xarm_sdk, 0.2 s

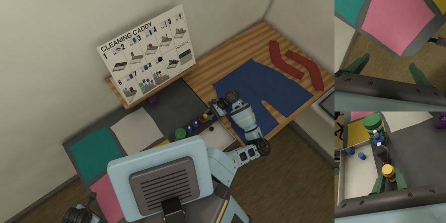R 222 -538 90, 37 61 -70, 86 -52 1, 27. L 435 201 184, 0 0 -100, -100 0 0, 110. Base. Camera 188 -29 1210, 21 -35 -92, -86 -52 0
right.set_servo_cartesian([222.3, -537.5, 90.2, 179.5, -45.3, 59.2])
right.set_gripper_position(207)
left.set_servo_cartesian([435.2, 201.5, 184.2, -179.9, 0.0, -90.1])
left.set_gripper_position(850)
base.move(0.0, 0.0, 0.0)

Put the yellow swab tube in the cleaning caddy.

right.set_servo_cartesian([221.8, -539.6, 90.2, 179.5, -45.3, 59.2])
right.set_gripper_position(181)
left.set_servo_cartesian([435.3, 201.4, 183.9, -179.9, 0.0, -90.1])
